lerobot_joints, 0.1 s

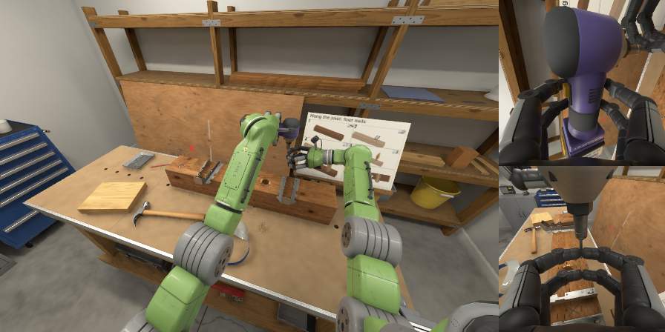R joints 22 26 67 10 102 -104 46, 715 -203 269, 49 81 -32, 86 -51 2, 0, tips 18 -8 131, 18 7 131, -18 6 131, -18 -6 131. L joints -29 28 69 30 11 -70 29, 745 -136 397, 86 -34 -37, -36 9 -93, 45, tips 19 38 146, 18 -23 145, -18 -24 146, -18 32 146. Torso joints 740. Base. Camera 124 -7 699, 78 -4 -62, -5 -100 0
{"right_j1.pos": 22.2, "right_j2.pos": 26.4, "right_j3.pos": 66.7, "right_j4.pos": 9.8, "right_j5.pos": 102.1, "right_j6.pos": -103.5, "right_j7.pos": 45.8, "right_grip.pos": 0, "right_thumb_x.pos": 18.4, "right_thumb_y.pos": -7.6, "right_thumb_z.pos": 130.5, "right_index_x.pos": 18.4, "right_index_y.pos": 6.7, "right_index_z.pos": 130.8, "right_middle_x.pos": -18.4, "right_middle_y.pos": 6.4, "right_middle_z.pos": 131.1, "right_ring_x.pos": -18.4, "right_ring_y.pos": -6.5, "right_ring_z.pos": 131.0, "left_j1.pos": -29.2, "left_j2.pos": 28.2, "left_j3.pos": 69.4, "left_j4.pos": 30.0, "left_j5.pos": 10.7, "left_j6.pos": -70.0, "left_j7.pos": 29.0, "left_grip.pos": 35, "left_thumb_x.pos": 18.6, "left_thumb_y.pos": 37.6, "left_thumb_z.pos": 146.1, "left_index_x.pos": 18.4, "left_index_y.pos": -22.9, "left_index_z.pos": 144.8, "left_middle_x.pos": -18.4, "left_middle_y.pos": -24.1, "left_middle_z.pos": 145.5, "left_ring_x.pos": -18.4, "left_ring_y.pos": 32.1, "left_ring_z.pos": 145.9, "t1.pos": 740.4, "forward.pos": 0.0, "left.pos": 0.0, "turn_left.pos": 0.0}

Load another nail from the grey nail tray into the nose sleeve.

{"right_j1.pos": 22.2, "right_j2.pos": 25.9, "right_j3.pos": 67.2, "right_j4.pos": 10.0, "right_j5.pos": 102.1, "right_j6.pos": -103.5, "right_j7.pos": 45.9, "right_grip.pos": 0, "right_thumb_x.pos": 18.4, "right_thumb_y.pos": -5.9, "right_thumb_z.pos": 129.6, "right_index_x.pos": 18.4, "right_index_y.pos": 4.7, "right_index_z.pos": 129.7, "right_middle_x.pos": -18.4, "right_middle_y.pos": 4.2, "right_middle_z.pos": 130.0, "right_ring_x.pos": -18.4, "right_ring_y.pos": -4.4, "right_ring_z.pos": 130.0, "left_j1.pos": -29.3, "left_j2.pos": 28.1, "left_j3.pos": 69.9, "left_j4.pos": 30.1, "left_j5.pos": 10.9, "left_j6.pos": -70.5, "left_j7.pos": 29.2, "left_grip.pos": 23, "left_thumb_x.pos": 18.5, "left_thumb_y.pos": 7.6, "left_thumb_z.pos": 137.2, "left_index_x.pos": 15.4, "left_index_y.pos": 10.1, "left_index_z.pos": 129.8, "left_middle_x.pos": -21.4, "left_middle_y.pos": 10.9, "left_middle_z.pos": 128.5, "left_ring_x.pos": -21.4, "left_ring_y.pos": -12.9, "left_ring_z.pos": 125.9, "t1.pos": 740.8, "forward.pos": 0.0, "left.pos": 0.0, "turn_left.pos": 0.0}
